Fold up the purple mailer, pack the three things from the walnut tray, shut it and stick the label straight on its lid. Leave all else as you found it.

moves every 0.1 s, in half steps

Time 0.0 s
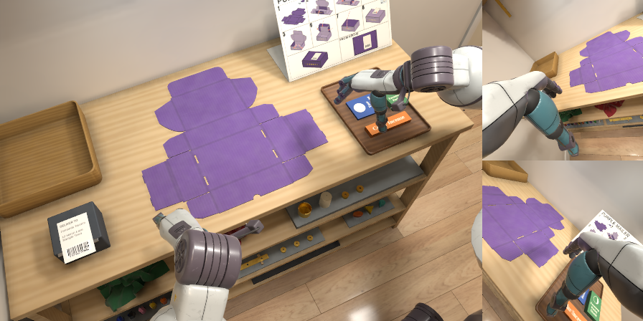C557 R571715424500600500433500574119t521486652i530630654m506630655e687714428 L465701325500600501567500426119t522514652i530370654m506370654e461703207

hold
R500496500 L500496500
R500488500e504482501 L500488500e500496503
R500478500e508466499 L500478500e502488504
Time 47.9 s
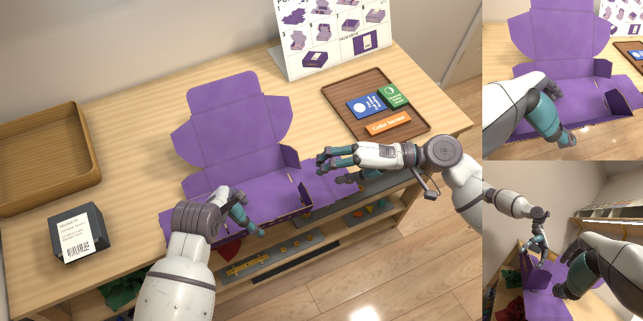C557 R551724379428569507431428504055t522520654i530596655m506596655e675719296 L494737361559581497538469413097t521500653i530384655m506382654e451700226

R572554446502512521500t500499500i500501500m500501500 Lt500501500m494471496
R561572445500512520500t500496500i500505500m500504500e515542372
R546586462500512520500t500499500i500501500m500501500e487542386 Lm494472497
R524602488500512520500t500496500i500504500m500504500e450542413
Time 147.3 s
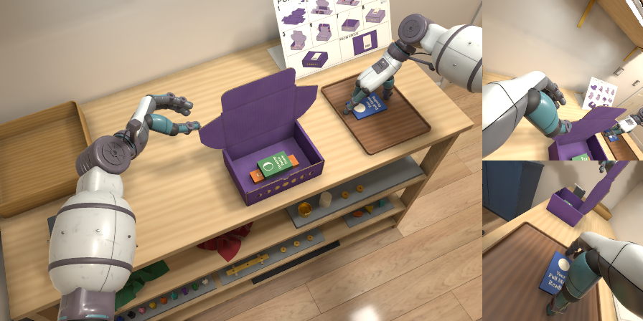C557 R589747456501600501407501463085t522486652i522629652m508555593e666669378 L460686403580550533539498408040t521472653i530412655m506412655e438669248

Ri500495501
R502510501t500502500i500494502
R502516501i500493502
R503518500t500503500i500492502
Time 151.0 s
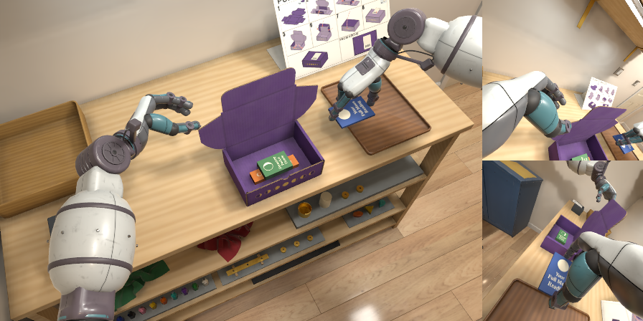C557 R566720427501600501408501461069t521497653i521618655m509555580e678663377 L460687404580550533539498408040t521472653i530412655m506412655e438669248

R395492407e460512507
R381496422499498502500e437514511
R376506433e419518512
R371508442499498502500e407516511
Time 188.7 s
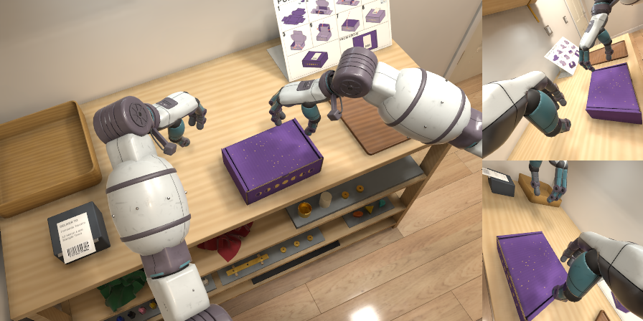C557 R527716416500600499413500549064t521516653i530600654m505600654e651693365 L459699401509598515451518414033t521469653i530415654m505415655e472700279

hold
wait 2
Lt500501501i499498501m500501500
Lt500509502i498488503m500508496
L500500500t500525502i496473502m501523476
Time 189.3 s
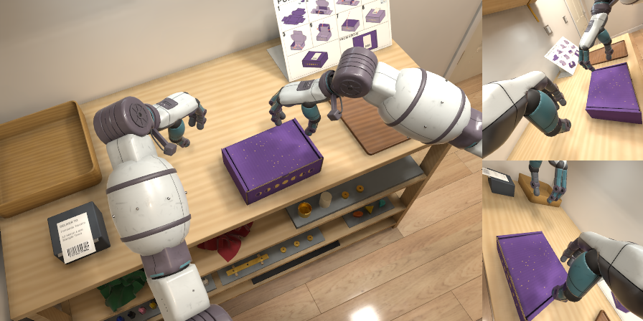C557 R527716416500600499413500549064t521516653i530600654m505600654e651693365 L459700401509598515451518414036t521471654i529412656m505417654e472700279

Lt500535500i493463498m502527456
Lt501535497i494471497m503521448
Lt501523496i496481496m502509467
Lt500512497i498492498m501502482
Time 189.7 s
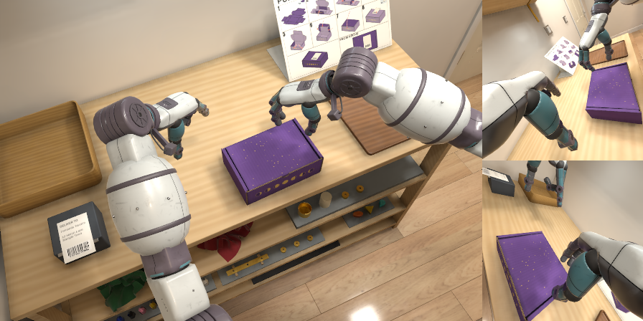C557 R527716416500600499413500549064t521516653i530600654m505600654e651693365 L459699401509598515451518414079t522509653i522374654m508445600e472700279

Lm500501493
Lm500500495
Lm500500498
hold
L499498502502500501500
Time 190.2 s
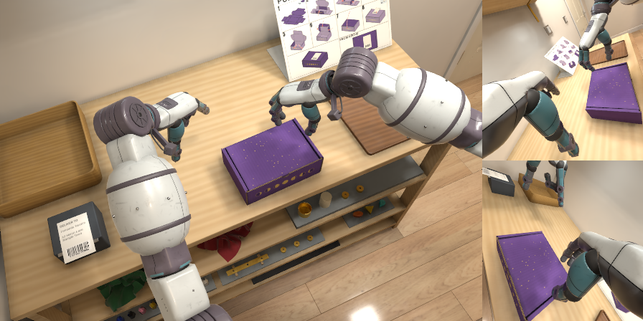C557 R527717416500600499413500549064t521516653i530600654m505600654e651693365 L459700401509598515451518414086t521514652i522371653m509446593e472700279

L501494506503500502500e494496498
L500488510505500504500e486490495
L500484513508500503500e480486493
L501480518509498504500e476484489
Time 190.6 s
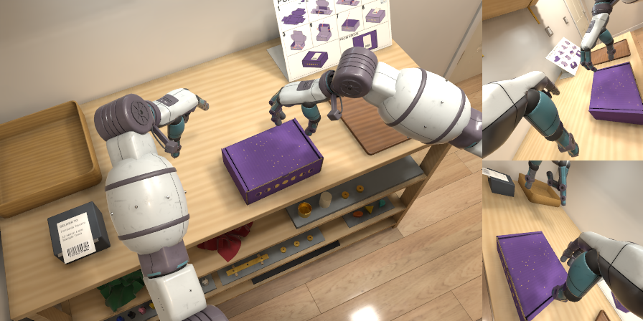C557 R527716416500600499413500549064t521516653i530600654m505600654e651693365 L459698403507598518451519415086t521514652i522371653m509446593e470698278

L503478520511498506500e471480486
L503474522514500505500e466474485
L505472524515500504500e463470480
L505472524516498505500e458468476
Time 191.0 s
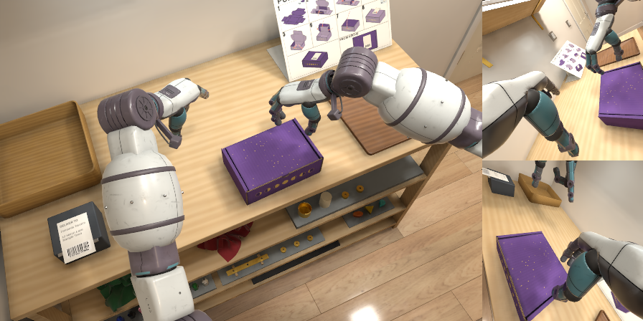C557 R527716416500600499413500549064t521516653i530600654m505600654e651693365 L460692408503596526451524416086t521514652i522371653m509446593e463693275

L506474522516498505500e456464472
L508474519518500503500e454460468
L508478516519500502500e450456463
L506486512519498502500e449454457
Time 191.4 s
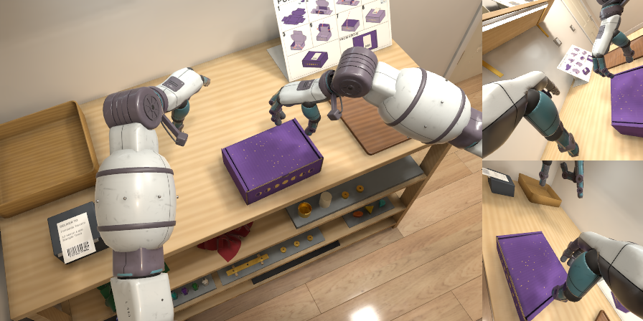C557 R527716416500600499413500549064t521516653i530600654m505600654e651693365 L461687413499593537451532419086t521514652i522371653m509446593e453685269

L505490506518498499500e450450453
L501492498518498496500e451446449
L496500492518496493500e452444444
L489510484516494492500e454442441
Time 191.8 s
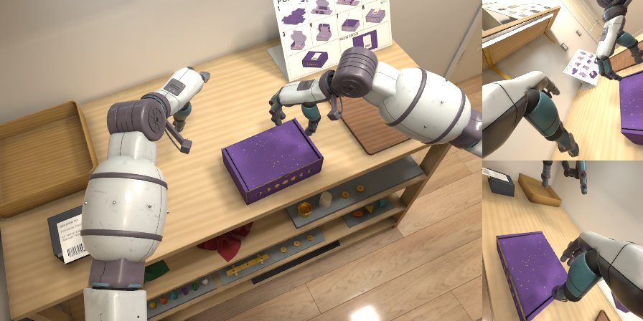C557 R527717416500600499413500549064t521516653i530600654m505600654e651693365 L462685414499588548453542422086t521514652i522371653m509446593e443673259

L481514476514492491500e456440438
L472518467514490488500e460438433
L464524458514486488500e464438428
L453526450514484485500e468438426
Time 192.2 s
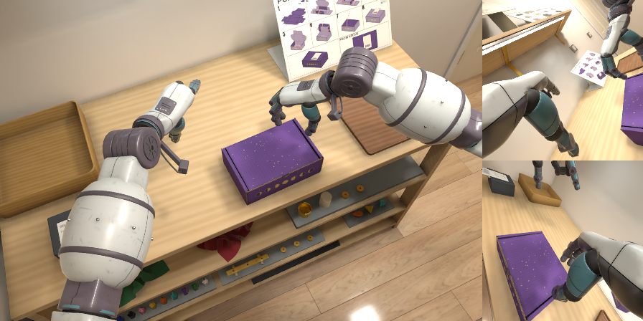C557 R527717416500600499413500549064t521516653i530600654m505600654e651693365 L457688408501583556463552423086t521514652i522371653m509446593e435660246

L446528442512482484500e473440425
L434530434511480486500e477442423
L430528426511478486500e483442422
L422532417511474486500e487446420
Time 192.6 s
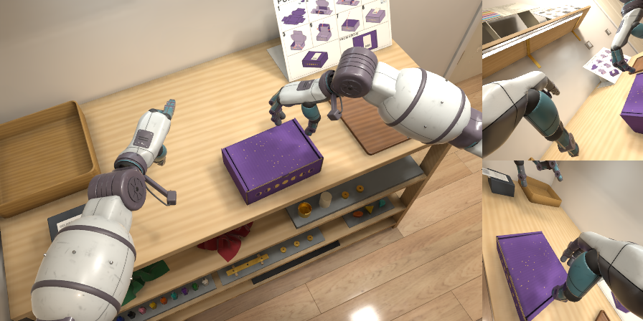C557 R527717416500600499413500549064t521516653i530600654m505600654e651693365 L444694395501578563480562424086t521514652i522371653m509446593e430648230

L417528411511472486500e491448421
L414530404511470486500e496452425
L414526401511470486500e499454427
L413522398511470488500e504456428
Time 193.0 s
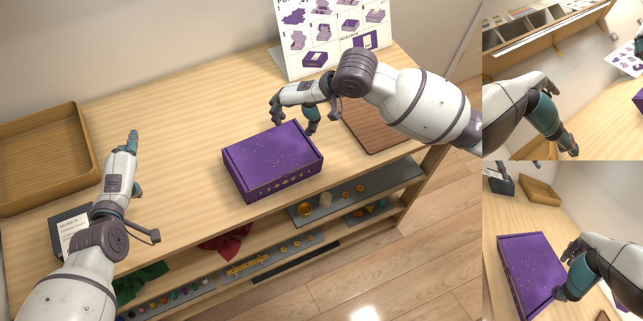C557 R527716416500600500413500549064t521516653i530600654m505600654e651693365 L426699376495572569503569428086t521514652i521371653m509446593e429637214

L416526395510470490500e506462435
L420520396509470492500e509462434
L426518398508470493500e511468438
L432518400508472493500e512474444
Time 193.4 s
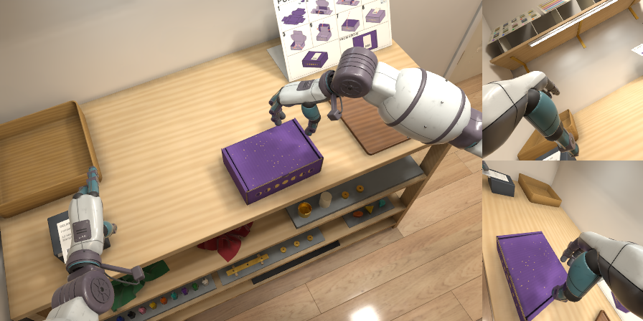C557 R527717416500600499413500549064t521516653i530600654m505600654e651693365 L409703354485568571523573435086t521514652i521371653m509446593e430630201

L440514406506474495500e511476451
L449512415505476496500
L458510426505478496500
L465508437504482498500
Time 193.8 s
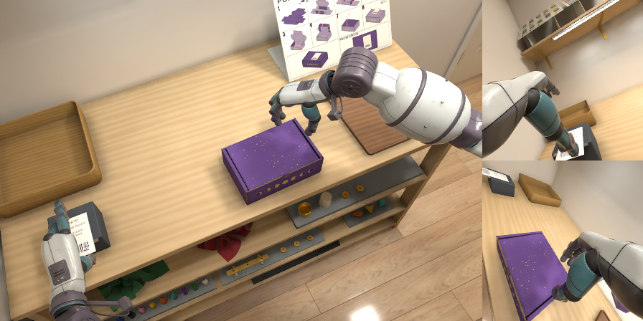C557 R527716416500600499413500549064t521516653i530600654m505600654e651693365 L398705338476566571535574443086t521514652i521371653m509446593e433625191

L473506450503486500500
L480504463503490500500
L489504477
L494502491500496500500
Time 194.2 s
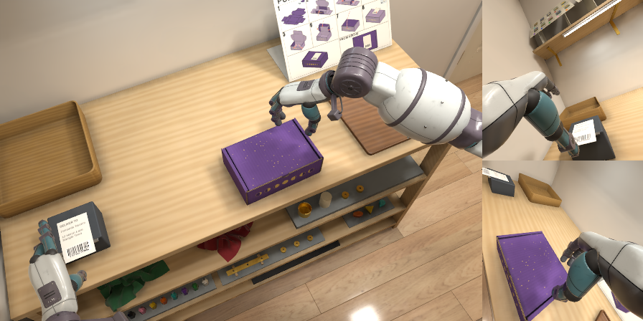C557 R527717416500600499413500549064t521516653i530600654m505600654e651693365 L393707328471564571541575448086t521514652i521371653m509446593e434623187

hold
L502500501500500500500
hold
L500500500t500497501i500502501
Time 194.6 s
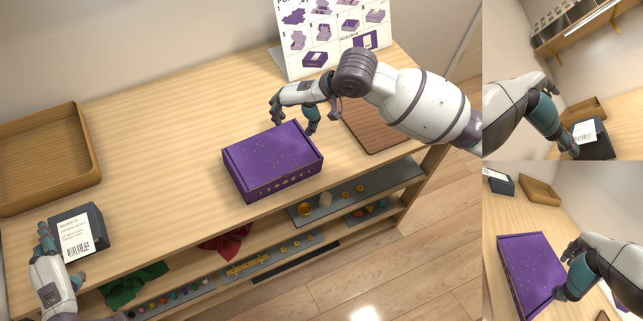C557 R527717416500600499413500549064t521516653i530600654m505600654e651693365 L392707328470564570541575448086t521514652i521371653m509446593e434623187

L501506498502500501500
L502514497506500502500t500495501i500501500
L502518497508500503500i500502501
L502518497508500503500t500494501i500503501
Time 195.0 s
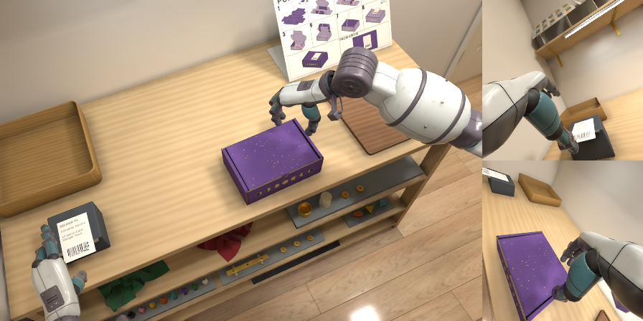C557 R527717416500600499413500549064t521516653i530600654m505600654e651693365 L393709327469562573540577451078t521509653i522375654m509446593e434625189

L504518495506500505500t500498500i500501500
L504518495508500503500t500494501i500504501
L504516495506500502500t500486502i500513503m500500497
L504518495506500502500t500498500i499499499m500499500
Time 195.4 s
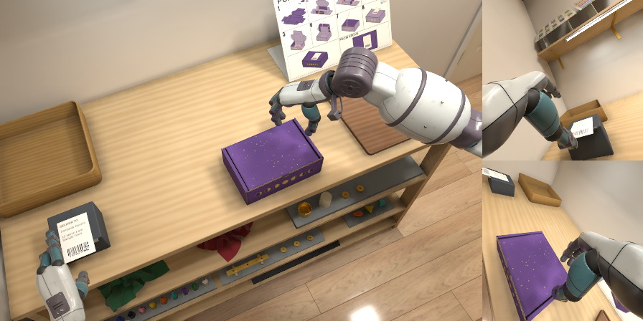C557 R527717416500600499413500549064t521516653i530600654m505600654e651693365 L393712326468557575538581455068t521502654i522383656m509446592e433627191

L504518495508500503500t500498499i499498498m500500501
L504518495508500503500t500502499i500496498m500500502
L502516497508500503500t500498499i500500498
L502516497506500505500t500496501i500496499m500500499
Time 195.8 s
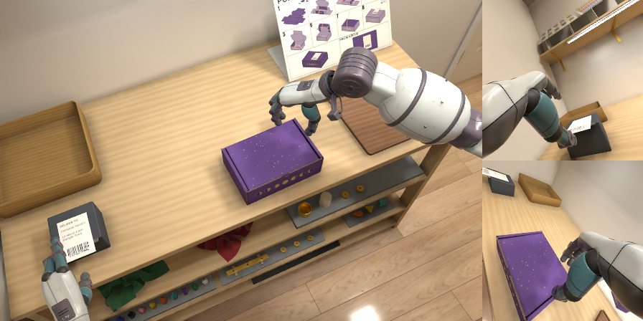C557 R527717416500600499413500549064t521516653i530600654m505600654e651693365 L394715325467553578536584459064t521500653i521386657m509446593e432630194

L502518497506500505500t500500499i500491498m500500499
L502518497506500502500t500498500i500495499m500501500
L504518495506500502500t500497500i500502499m500500501e496512519
L504518495508500503500t500495500i500508499e495510524
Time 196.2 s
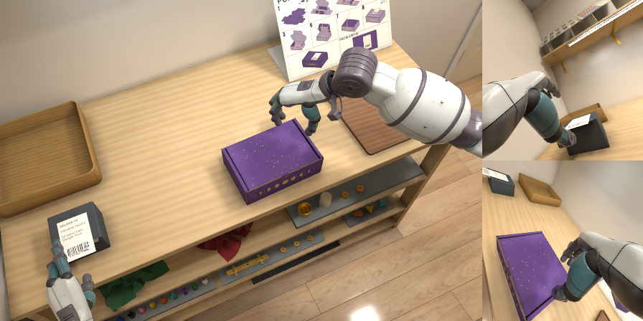C557 R527717416500600499413500549064t521516653i530600654m505600654e651693365 L394719324466549581534586463063t521497653i521381655m509446593e431633197

L504516498508500503500t500495500i500509499
L502520497508498503500t500496500i500510500
L502520497508498503500t500496500i500506500
L503518500508500503500t500496500i500506500
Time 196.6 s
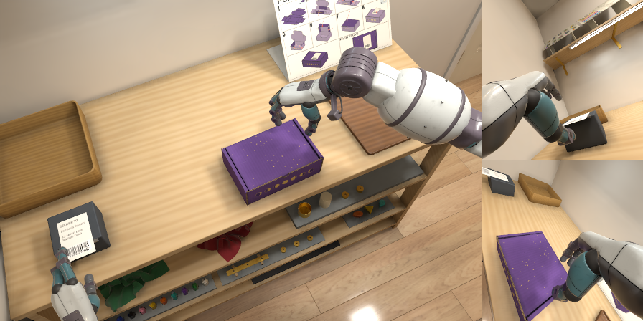C557 R527717416500600499413500549064t521516653i530600654m505600654e651693365 L395722324465543583533589468053t522492653i521392655m509446593e431636202

L499516502506500502500t500496500i500505500
L500518503506500502500t500496500i500505500
L501518506506500505500t500496500i500505500
L500518507506500505500t500495500i500505500
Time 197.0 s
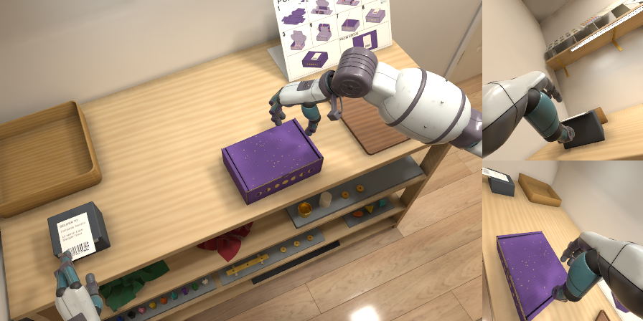C557 R527717416500600499413500549064t521516653i530600654m505600654e651693365 L395726324464538585531591472045t522487653i521398655m509446593e430640206

L497514510508500503500i500505500
L497512510508498503500t500495500i500505500
L499514512506498502500i500505500
L499514512506500502500t500496500i500505500
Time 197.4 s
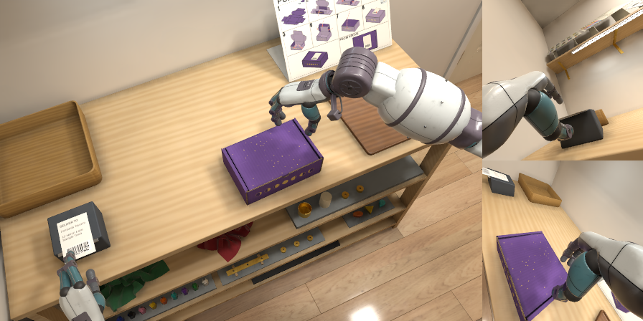C557 R527717416500600499413500549064t521516653i530600654m505600654e651693365 L395728326463533587529593476038t522483653i521403655m509446593e430645211

Lt500496500
L500504503502500501500t500496500
L498500499t499500500
Lt500493499i501509499m500500497
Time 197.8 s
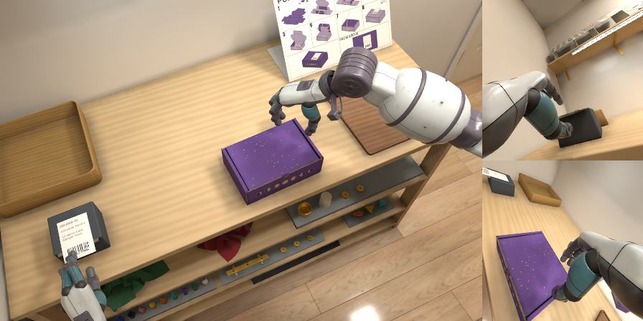C557 R527717416500600499413500549064t521516653i530600654m505600654e651693365 L394729328463531587528594479032t521478653i522407655m509446593e431647213

Lt500501500i500501500m500500499
Lt500498500i500501500
Li499496500
L499500502m500500501
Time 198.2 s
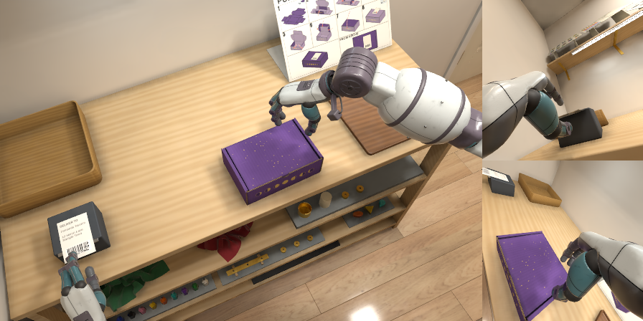C557 R527717416500600499413500549064t521516653i530600654m505600654e651693365 L394729328463531587528594479029t521477653i522409654m509446592e430646213

Li500498500
hold
hold
L497500508t500497500i500502500
L494502515
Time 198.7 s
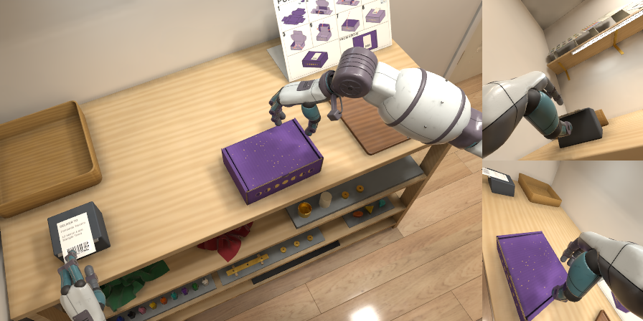C557 R527717416500600499413500549064t521516653i530600654m505600654e651693365 L394729328463531587528594479029t521476653i522408654m509446593e431647213

L491504518t500493499i500506499m500500497
L491504518t500498500i500502500m499500500
L491502518t500496500i500503500m500500501
L491502516i500502501m500500502
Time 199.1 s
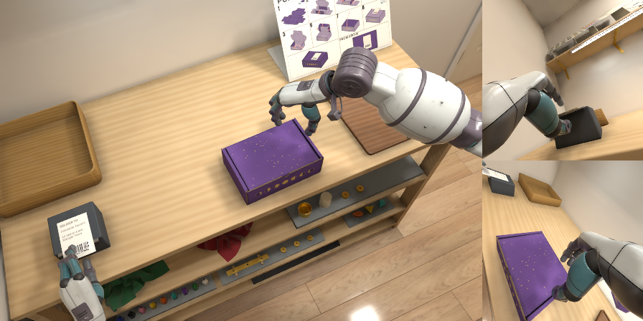C557 R527717416500600499413500549064t521516653i530600654m505600654e651693365 L392730333463531587528594479022t521471653i522412654m508446592e431648216

L496502509t500497500i500503500
Lt500501500i500499500
Lt500496499i500504499m500500499
Lt500500501i500501500m500499500
Lt500497500i500504500m500500501
Lt500497501m500500501
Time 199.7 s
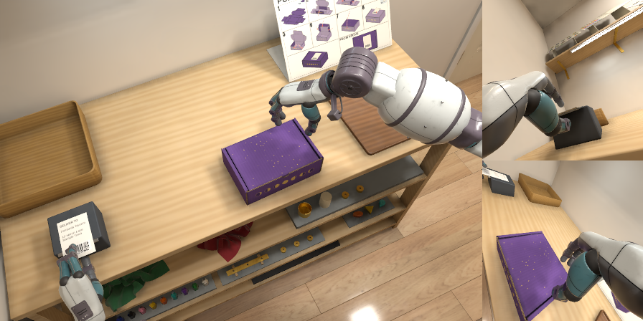C557 R527717416500600499413500549064t521516653i530600654m505600654e651693365 L392730333463531587528594479018t521468653i523415654m509445593e431649217

Lt500495500i500504501
Lt500496500i501504500
Lt500495500i501505500
Lt500495500i501506500
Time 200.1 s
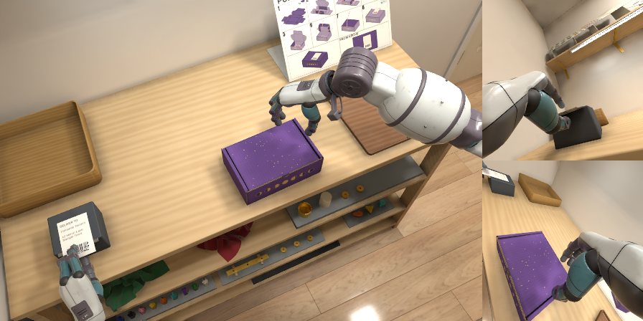C557 R527717416500600499413500549064t521516653i530600654m505600654e651693365 L392730333463531587528594479010t522463653i523419655m509446593e431649217

hold
Lt499495500i500505500
Lt499495500i500506500
Lt500495500
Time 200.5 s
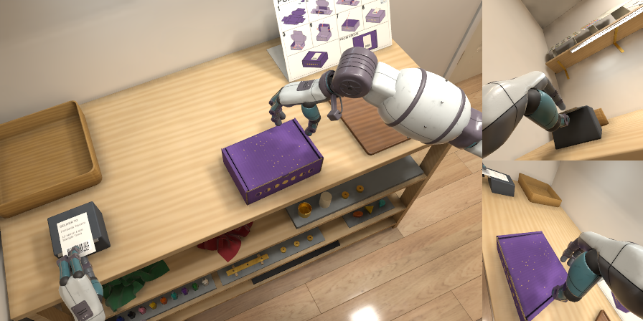C557 R527717416500600499413500549064t521516653i530600654m505600654e651693365 L392730333463531587528594479003t521458654i524425655m509446593e431649217

Lt500495500i501506500
Lt500495500i501506500
Lt500495500i501506500
L500498500t500498500i500504500
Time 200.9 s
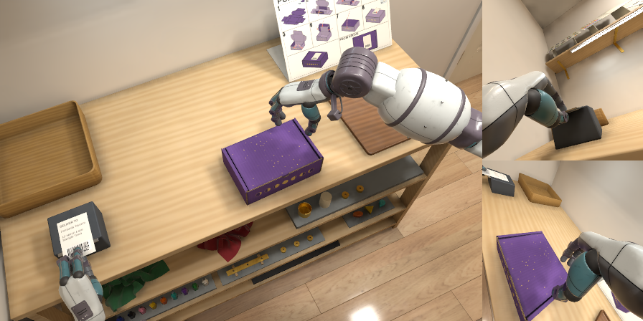C557 R527717416500600499413500549064t521516653i530600654m505600654e651693365 L392730333463531587528594479000t521453654i525431656m509446593e431649217

L501494498t501497498i501504498m500500499
L501490496t501493497i501507497m500501496
L502486494t501491496i502508496
L503482492m500500496
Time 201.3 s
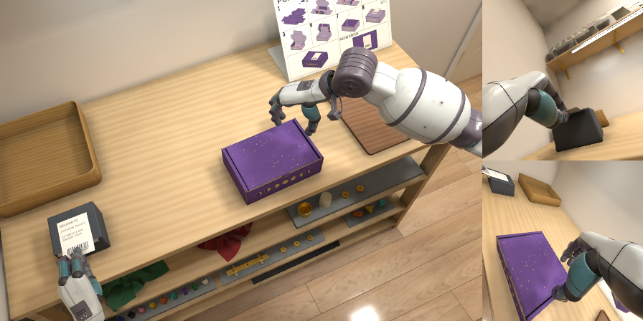C557 R527717416500600499413500549064t521516653i530600654m505600654e651693365 L392729333463531587528594479000t522450653i525434655m509446590e430648215

L504470491i501508497m500500496
L505458486t501493498m500500496
L505448486t501495499i501506498m500500496
L506450489t501496499i501505499m500500496
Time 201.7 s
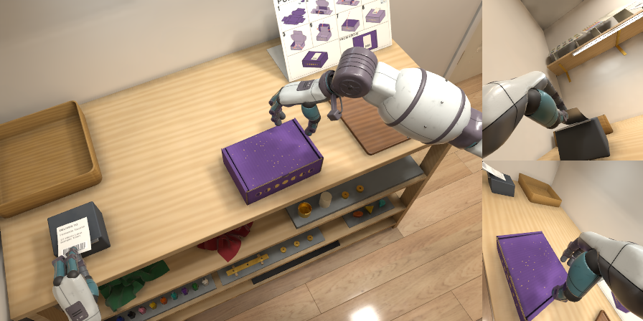C557 R527716416500600499413500549064t521516653i530600654m505600654e651693365 L393721330462531587528594479000t521450652i525434654m509446585e430642209

L504450491m500500496
L504454491t501497499i500503499m500500496
L502470494t501498500i500502499m500499498
Lm500499500
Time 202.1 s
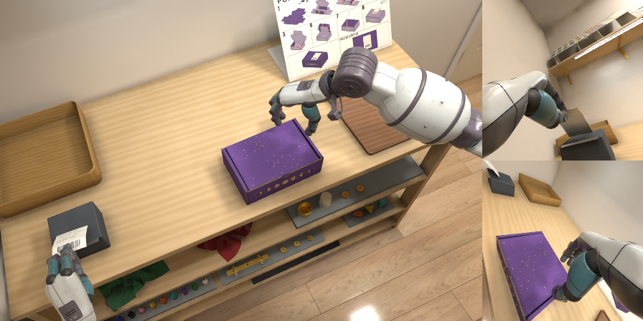C557 R527716416500600499413500549064t521516653i530600654m505600654e651693365 L394712329462531587528594478000t521450652i525434655m509446581e431637203

Lm500499502
hold
R499500502500498500500t500502500i500498500m501498500 L505496504
R504498505500488500500t500504500m501499500 L531474515
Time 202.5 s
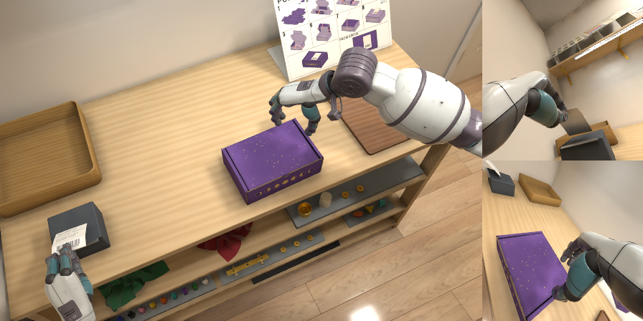C557 R527717416500600499413500549064t521516653i530600654m505600654e651693365 L394712329463531587528594478000t521450653i525433655m509445583e431637203

R507498508502478501500t501511499i500493499m500496499 L561456532
R512498511502474501500t500502500i500498500m500498500 L589466548500498500500e496494512
R510500513500472500500t500503500i500496500m500495500 L607490557m500500501
R508500513500472500500t499501501i500497501m500496501 L614502565t501497499i501504499
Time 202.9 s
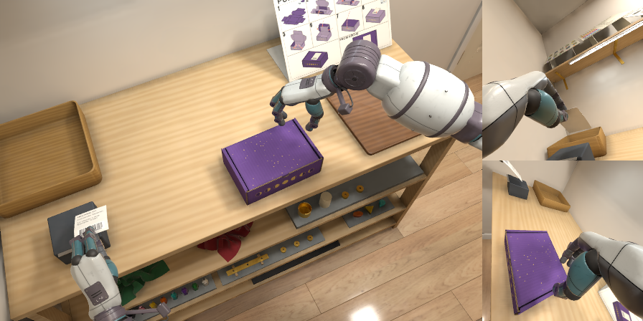C557 R529716417500600500406500533054t522521653i530596654m506597654e653690367 L410705338462531587528594479000t521450653i525433655m509445583e430636205

R506498512499472502500t500503500i500496500m500496500 L612506563t501496499i501505499m500500499
R507498510500472500500t500504500i500495500m500495500 L612504561502500501500t501497499i500504499e496536562
R509496512500472500500t500504499m500498499 L614502562t501498499i500503499m500500499e499540569
R509498512500472500500t501513498i500492499m500496499 L615502563t501497499e501542573
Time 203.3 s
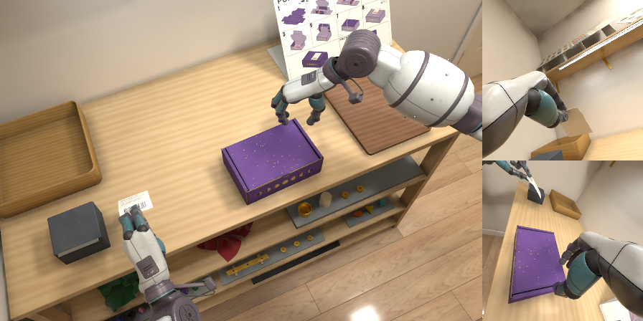C557 R530716420500600500401500513045t522525653i530590654m506591654e652687370 L434706350461531587528594479000t521451653i525434655m509445582e429643217

R510502513500474500500t500501500i500499500m500498500 L615506563e505546574
R509500512500474500500t500502501i500497501m500496501 L612504563500500500500e509548582
R507496510500472500500t499500501i500497501m500497501 L614502562e514550585
R507500510500472500500m500496500 L614504562e519552589
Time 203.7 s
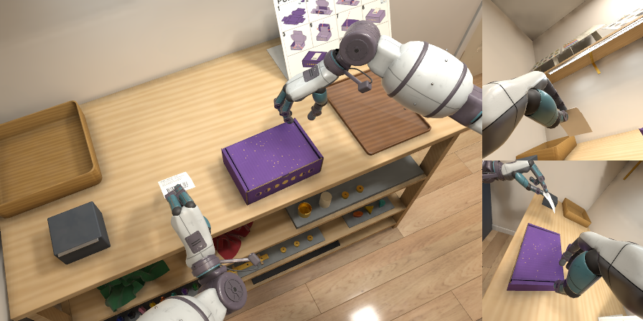C557 R532716422500600500400500493037t522530653i530586655m506588655e651684372 L457707363461531587528594479000t521451653i525434655m509445582e431653233

R509500512500472500500t500505500i500494500m500495500 L614504562500500500500e525554591
R509498512500472500500t500505500i500494500m500495500 L614502562e531554595
R507498510500474500500m500495500 L614504562e537554597
R505500506500484500500t500504500m500495500 L614506562500500500500e544554598
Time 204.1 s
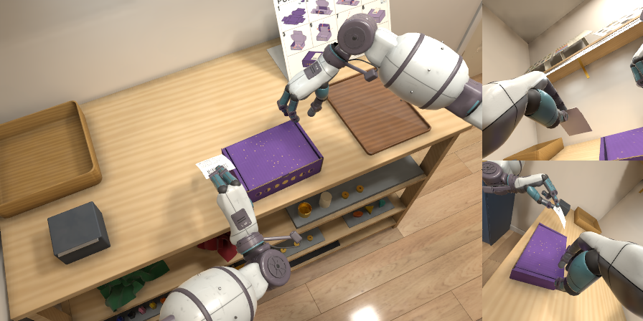C557 R534716424500600500403500475026t522534653i530580655m506583655e648681374 L478707374461531587528594479000t521451653i525434655m509445582e437664252

R502498504t500506498i500495498m500497499 L614504562500498500500e552554598
Rt499500500i500500499m500499500 L615502560e558552596
R501502498498500499500t500502500i500499500m500499500 L615504560i500502499m500500501e562550594
Rt501508498i500495499m500497499 L614502562e568546593
